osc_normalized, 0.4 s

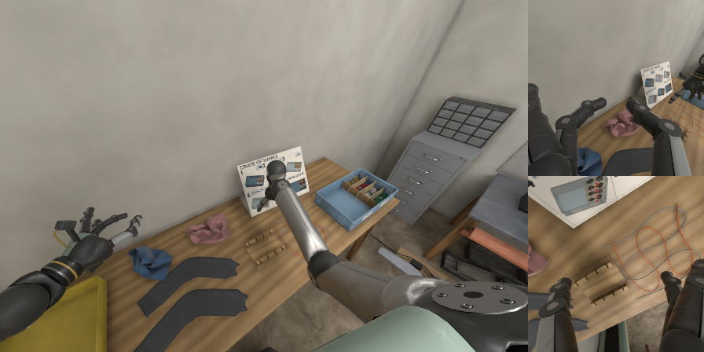R 625 -255 175, 4 -4 -100, -24 -97 3, 126, tips 0 -76 145, 23 102 129, 0 74 147, -23 103 129. L 555 237 398, 85 -48 -21, -49 -87 0, 28, tips 0 24 145, 23 -103 129, 0 -22 147, -23 -102 129. Base. Camera 135 -27 817, 72 -26 -64, -33 -94 0

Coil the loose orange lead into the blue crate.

[-0.001, 0.000, -0.117, 0.000, 0.000, 0.000, -1.00, 0.000, 0.000, 0.000, 0.000, 0.000, 0.000, 0.000, 0.000, 0.000, 0.000, 0.000, 0.000, 0.000, 0.000, 0.000, 0.000, 0.000, 0.000, 0.56, 0.000, 0.000, 0.000, 0.000, 0.000, 0.000, 0.000, 0.000, 0.000, 0.000, 0.000, 0.000, 0.000, 0.000, 0.000]
